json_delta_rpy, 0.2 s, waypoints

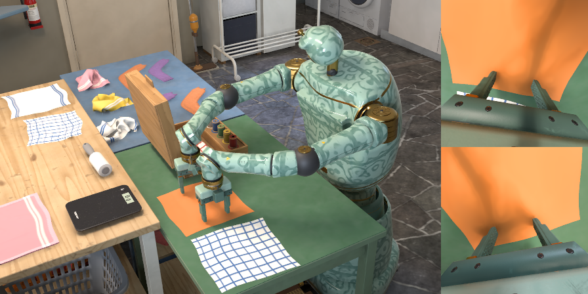R 667 -76 819, 0 0 -100, 99 -14 -1, 75. L 667 98 817, -2 0 -100, -100 0 2, 74. Base. Camera 1260 1426 1966, -36 -77 -52, -89 46 -5

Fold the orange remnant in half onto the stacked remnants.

{"right": {"position": {"x": 0.6, "y": 0.1, "z": -0.7}}, "left": {"position": {"x": 0.2, "y": -1.0, "z": -0.7}}}
